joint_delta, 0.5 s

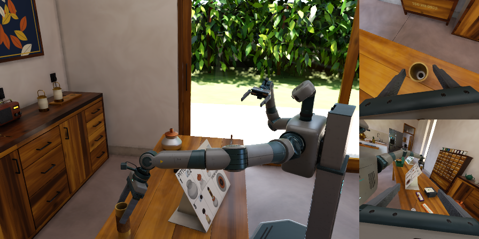R joints 56 41 1 125 -59 84 -11, 433 -166 376, 5 96 -26, 99 -2 12, 128. L joints -34 107 19 55 94 -59 -145, 530 943 138, 28 43 -86, 84 -54 0, 92. Torso joints 525. Base. Camera -234 1566 890, 56 -76 -34, -81 -59 -1

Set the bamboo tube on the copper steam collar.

L499500501499502499496453 B500500500
